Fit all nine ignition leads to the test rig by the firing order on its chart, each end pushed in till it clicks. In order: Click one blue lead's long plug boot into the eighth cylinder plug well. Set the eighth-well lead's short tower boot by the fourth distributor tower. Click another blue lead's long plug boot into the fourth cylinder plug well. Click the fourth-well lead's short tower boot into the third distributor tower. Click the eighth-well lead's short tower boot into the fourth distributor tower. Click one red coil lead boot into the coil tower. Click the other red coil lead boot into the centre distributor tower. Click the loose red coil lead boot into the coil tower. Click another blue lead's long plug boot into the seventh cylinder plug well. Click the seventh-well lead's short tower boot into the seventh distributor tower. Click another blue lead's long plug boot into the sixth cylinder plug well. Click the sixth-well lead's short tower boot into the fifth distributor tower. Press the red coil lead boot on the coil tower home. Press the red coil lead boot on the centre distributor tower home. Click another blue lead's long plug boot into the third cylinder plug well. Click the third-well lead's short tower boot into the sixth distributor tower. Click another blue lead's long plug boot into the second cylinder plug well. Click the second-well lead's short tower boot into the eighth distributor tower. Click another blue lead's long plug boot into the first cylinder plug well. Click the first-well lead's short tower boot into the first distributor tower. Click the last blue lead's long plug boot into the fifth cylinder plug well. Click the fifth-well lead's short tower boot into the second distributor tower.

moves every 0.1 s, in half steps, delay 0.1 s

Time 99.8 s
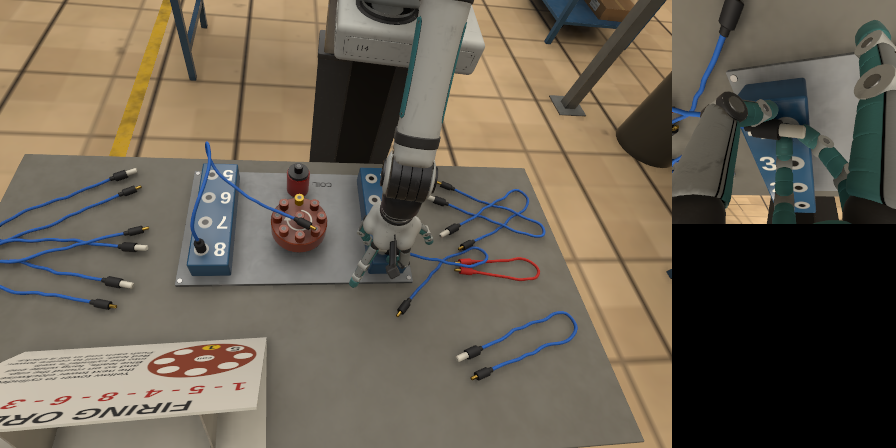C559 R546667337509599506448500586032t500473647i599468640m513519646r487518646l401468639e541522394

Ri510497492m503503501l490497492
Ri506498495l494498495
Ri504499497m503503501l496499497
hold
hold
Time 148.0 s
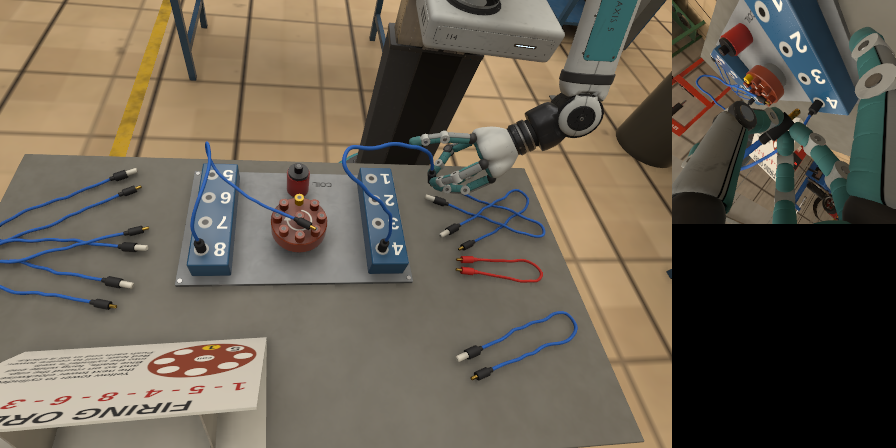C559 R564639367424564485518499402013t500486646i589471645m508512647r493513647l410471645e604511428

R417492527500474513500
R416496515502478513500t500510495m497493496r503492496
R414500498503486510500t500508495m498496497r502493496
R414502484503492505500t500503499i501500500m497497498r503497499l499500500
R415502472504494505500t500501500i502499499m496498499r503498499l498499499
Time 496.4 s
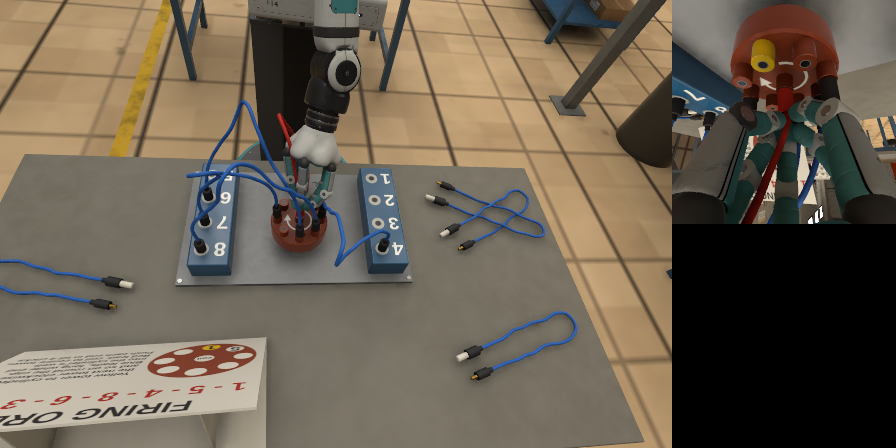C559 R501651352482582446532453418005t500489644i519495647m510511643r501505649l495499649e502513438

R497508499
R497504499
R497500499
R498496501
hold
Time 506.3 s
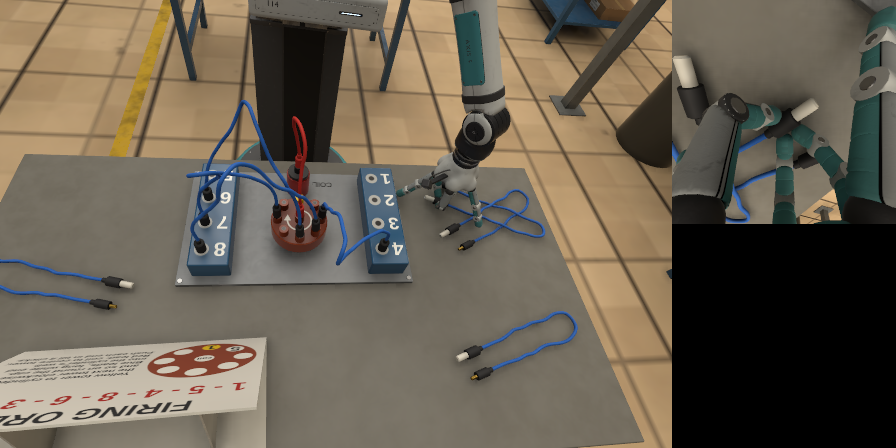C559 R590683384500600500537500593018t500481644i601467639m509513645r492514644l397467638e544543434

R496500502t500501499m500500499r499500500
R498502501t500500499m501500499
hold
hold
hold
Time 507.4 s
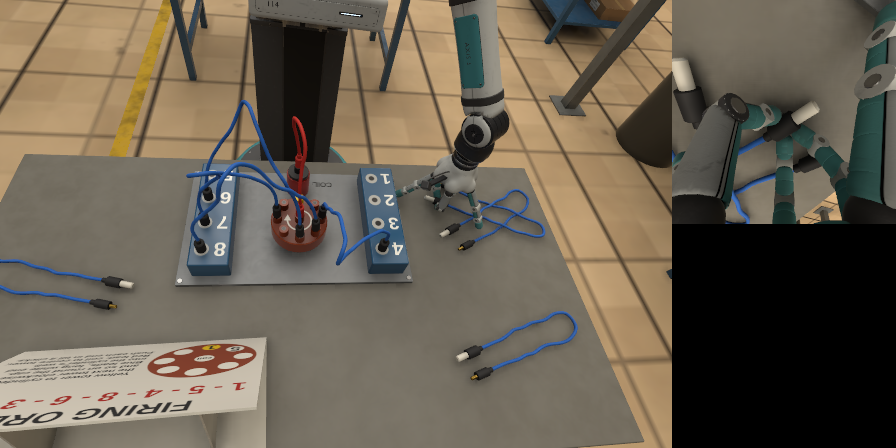C559 R589684384500600500537500593018t500482644i603467638m509513644r491514644l397467637e544544434

Rt500507497m497495498l506502504
Ri499500500l505502503
R497494504l506502503
R497486504m496495497r503494497l505501503
R498476501t500508496l505501503
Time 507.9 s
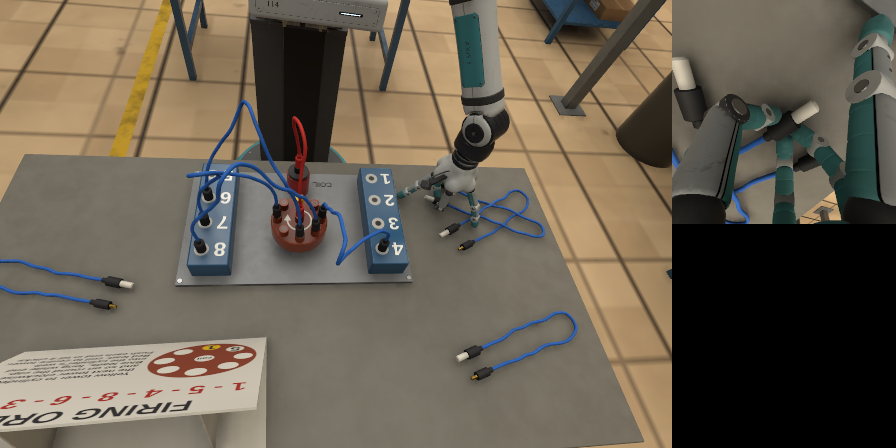C559 R589683384500600500537500593017t500482644i596468642m509513644r491513644l405469642e544543434

R498464501i504499498l505501502
R498454501m497494497l502501501
R499450503r504493497l502501501
R499458503
R499476503i499500500l502501501
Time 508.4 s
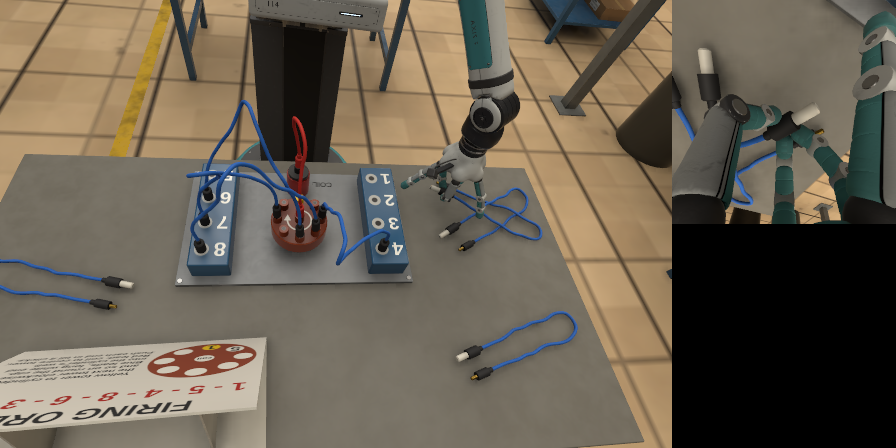C559 R590672384500600500537500593017t500482644i599468640m509513644r491513645l410471645e541536437

R498492501
R498498501i497501501r504493496
Ri496502502
Ri495502503
Ri494502503
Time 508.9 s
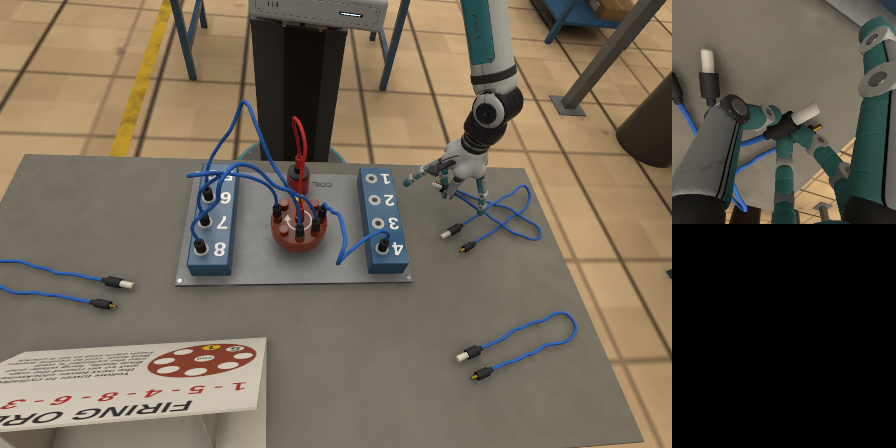C559 R589671384500600500537500593017t500482645i594470643m509513644r491513645l411471645e541535437

R488492503499506498500
R467482505498522496500
R448472508497536495500
R434466510496544493500
R428464513495548494500
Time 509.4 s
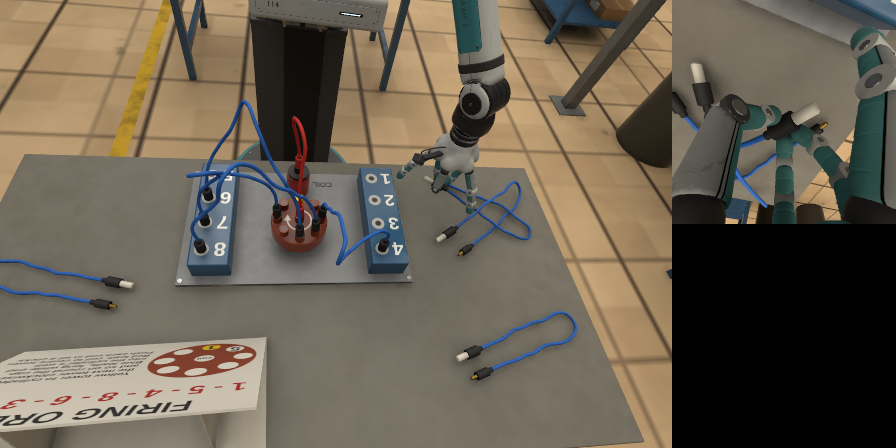C559 R580666385504600498558500581017t500482645i590471645m509513644r491513645l411471645e534527439

R428466513496550495500
R433470513495552498500
R441476511493558504500
R448478512491564509500
R448480512489568510500
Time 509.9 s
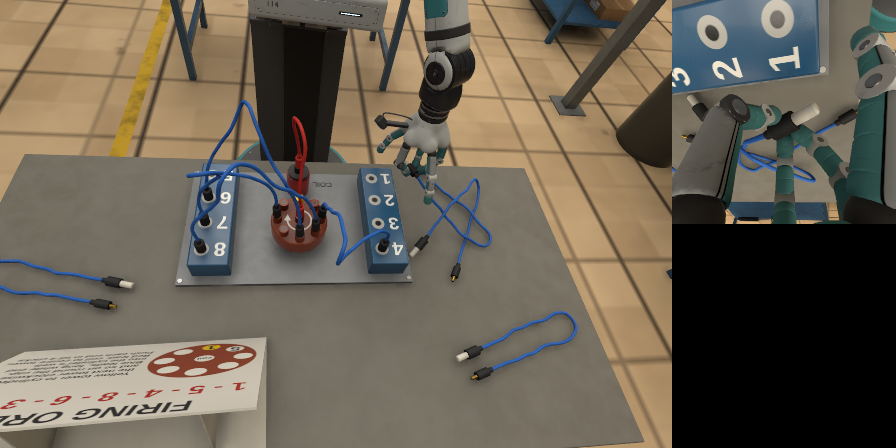C559 R562659388500599490592504540016t500482645i590471645m509512644r492513645l411471645e525516445

R448482512487568506500i499500501r502492496
R446482513486568503500
R446482513482568500500
R445486511481566498500
R446488509480566496500t500509496m498494498
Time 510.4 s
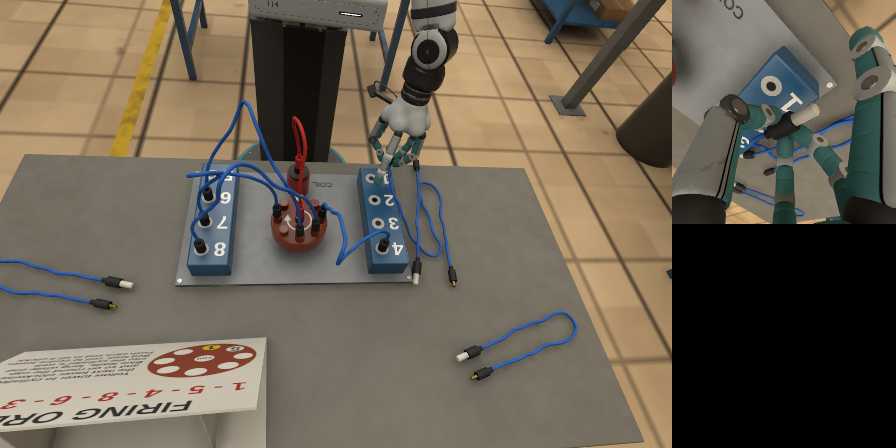C559 R548655391488597479597507476016t500482645i589471645m508512644r492513645l411471645e521510451

R447490506480566501500
R447494501484568508500
R452500497486568516500t500509495i500500499r500491496
R454504493486568522500
R455506491484566526500
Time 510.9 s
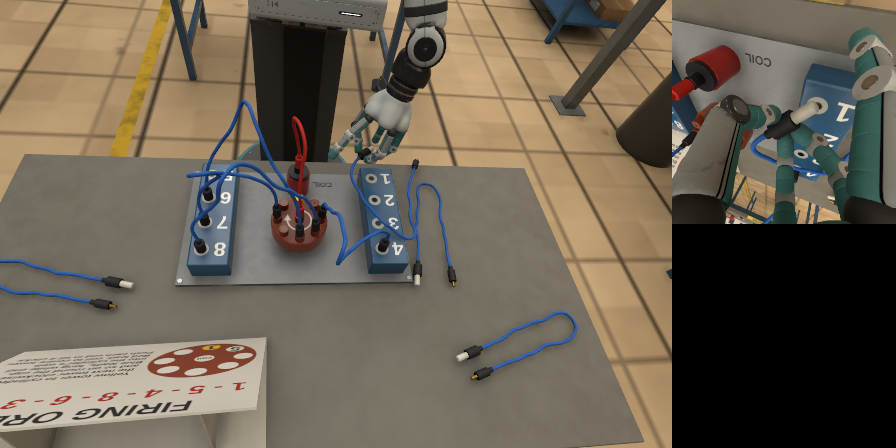C559 R533654390465591479563506423016t500482645i589471645m509512645r492513645l411471645e523512449

R456508488480562528500
R463508492480550523500
R471504494482538518500
R483500497488522512500
hold
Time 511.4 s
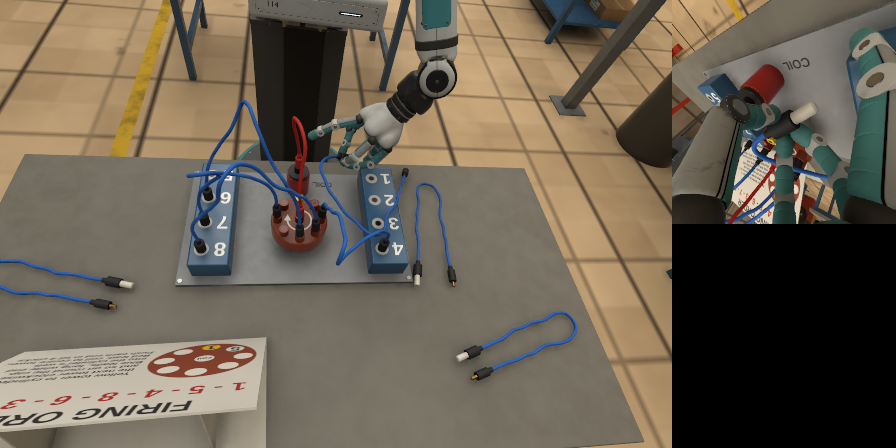C559 R524656388441579485525501403016t500481645i589471645m508512645r492513645l411471645e528520442

hold
hold
R496498502t500510494m499495497r500492496
hold
hold
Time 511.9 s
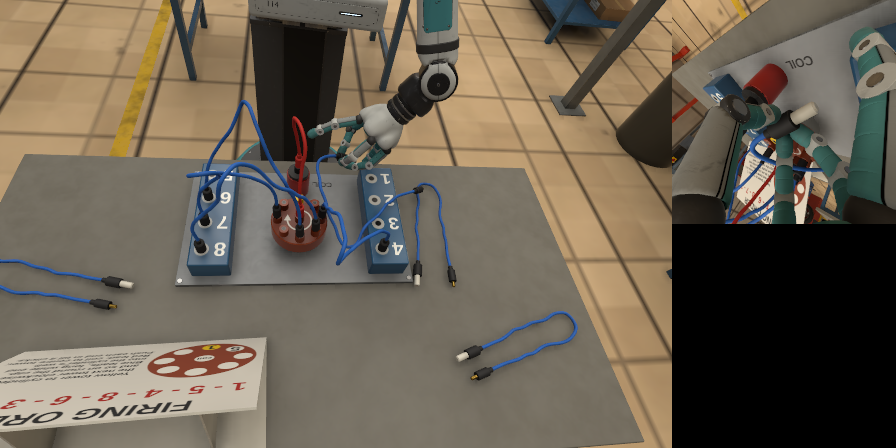C559 R524656388440579485525501403016t500481645i589471645m508512645r492512644l411471645e528520442

hold
Rr499492497
hold
hold
hold
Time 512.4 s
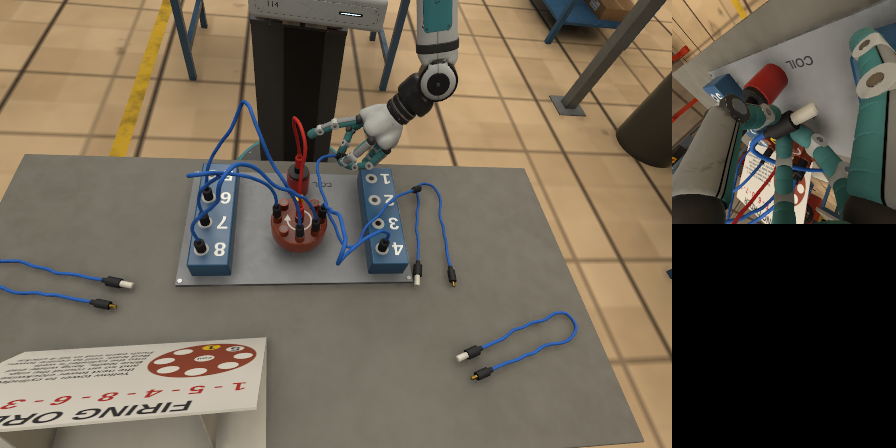C559 R524656388440579485525501403016t500481645i589471645m508512644r491512645l411471645e528520442

hold
Rm500494498
hold
R501506502
R504520503
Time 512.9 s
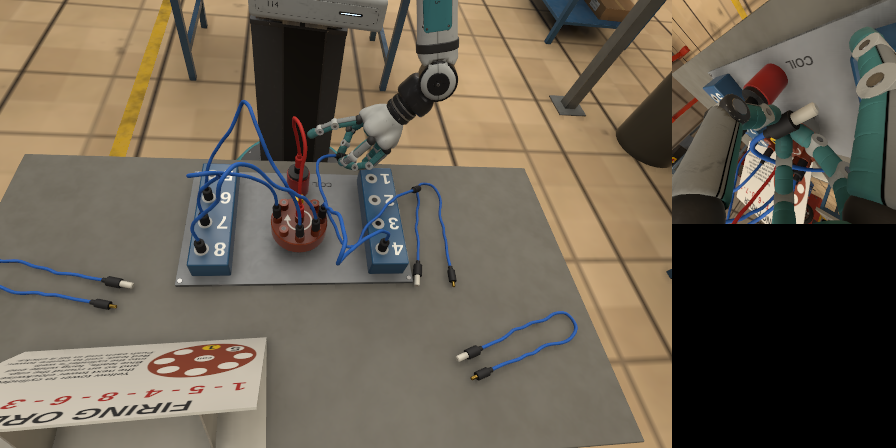C559 R524656388440579485525501403016t500481645i589471645m508512645r491512645l411471645e529521441

R508532503
R507534501497500499500
R506532499
R503530501
R500524500
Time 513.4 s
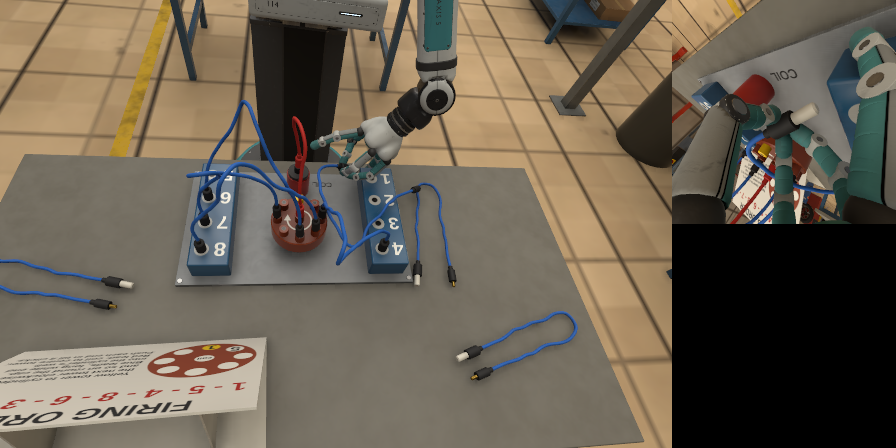C559 R526666387440579485525500403016t500481645i589471645m508512645r491512645l411471645e533528437

hold
hold
R499498503
hold
hold
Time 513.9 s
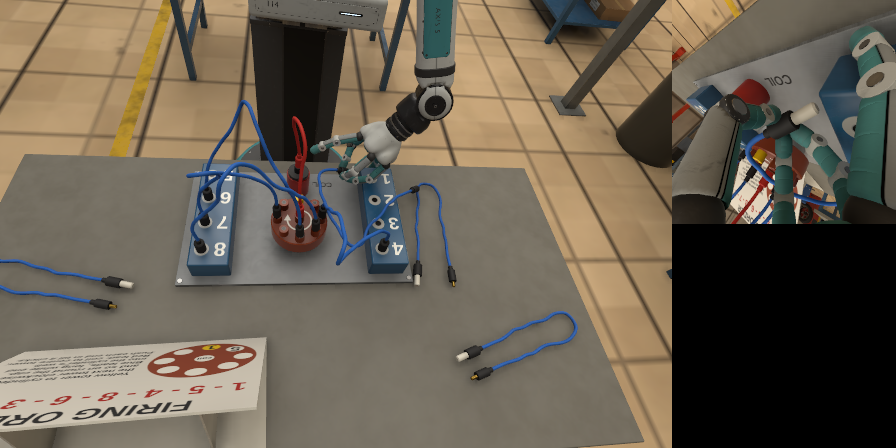C559 R527667387440579484525500403016t500481645i589471645m508512645r491512645l411471645e533529437

R498498501
hold
R498498501
R498498501500502500500
Rt500511494i500501501m501494498r499493498
hold
R500498500
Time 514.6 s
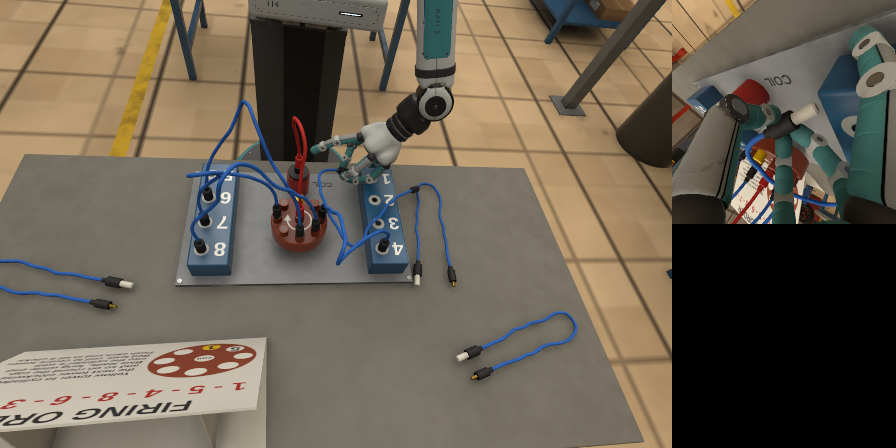C559 R527667387440579485524500403016t500481645i590470644m509512645r491512645l411471645e533529437

R504502498
R508506498
R509504500
R507502501
R504498500
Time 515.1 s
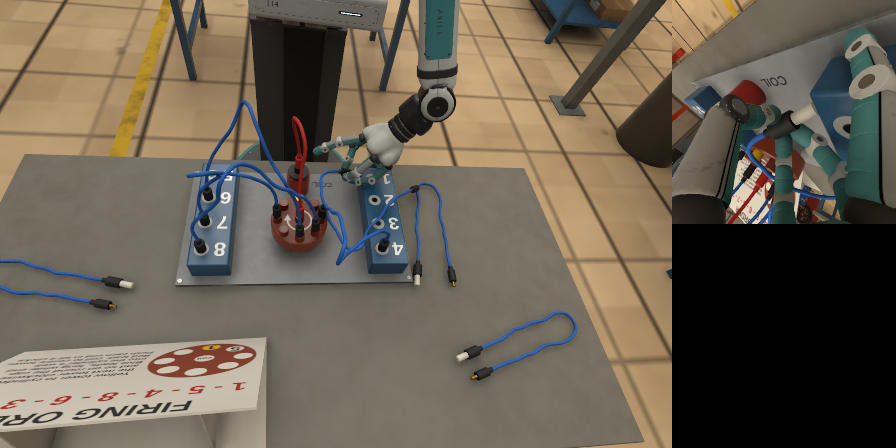C559 R528668387441579485525501403016t500481645i585469647m509512645r491512645l411471645e534530437

R505494502
R508492503
R508490503
R510488502
R510488502
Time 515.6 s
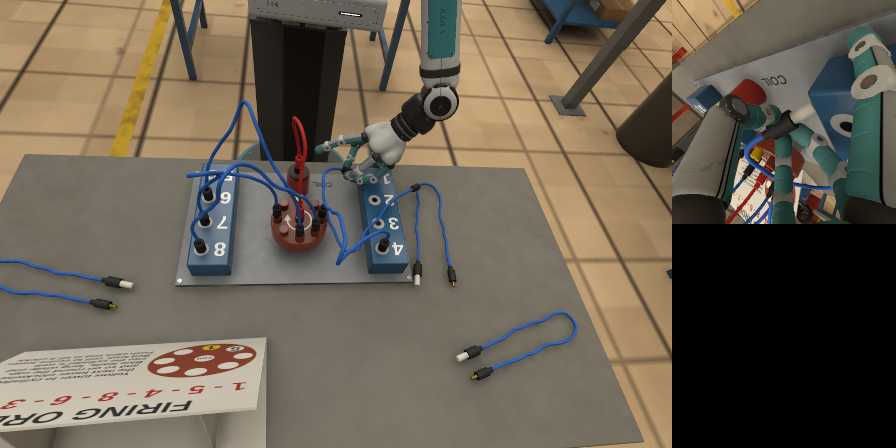C559 R529666388440579485525500403017t500481645i589470645m509512645r490512645l411471645e535529438

R510490502
R511492504
R508494503
hold
hold
